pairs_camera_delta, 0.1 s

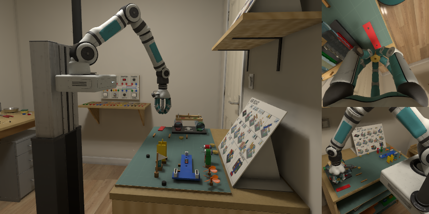R 11 31 1533, -1 99 15, 2 -15 99, 19, tips 0 -16 146, 16 -5 146, 10 15 146, -11 15 146, -17 -6 146. Base. Camera 1245, 1 -99 -15

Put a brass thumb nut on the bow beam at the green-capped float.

position x=+45 y=-13 z=-8 rotation rx=+0.2 ry=-19.3 rz=-2.9 grip=-15 thumb thumb_x=+0 thumb_y=+11 thumb_z=-5 index index_x=-15 index_y=+6 index_z=-9 middle middle_x=-8 middle_y=-13 middle_z=-8 ring ring_x=+9 ring_y=-13 ring_z=-8 little little_x=+13 little_y=+5 little_z=-7 | base forward=+0 left=+0 turn_left=+0.0
